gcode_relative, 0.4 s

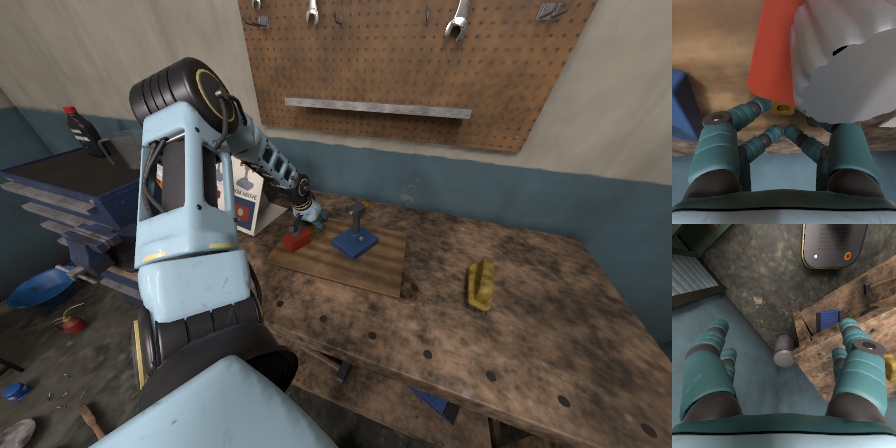R 297 -368 317, 0 0 -100, 0 100 0, 112, tips 19 -66 131, 19 66 131, -19 66 131, -19 -66 131. L 431 586 35, 38 18 -91, -42 91 0, 19, tips 19 17 131, 19 -19 131, -19 -9 128, -19 8 128. Base. Head 51 38. Camera 106 68 515, 49 61 -62, 78 -63 0

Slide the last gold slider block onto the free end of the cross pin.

T2 G91 G1 X0.4 Y-0.2 Z13.7 A0.0 B0.0 C0.0 S5.0
T2 M100 (thumb) 0.0 -1.6 -0.8
T2 M100 (index) 0.0 2.8 -1.7
T2 M100 (middle) 0.0 2.9 -1.3
T2 M100 (ring) 0.0 -3.0 -1.3
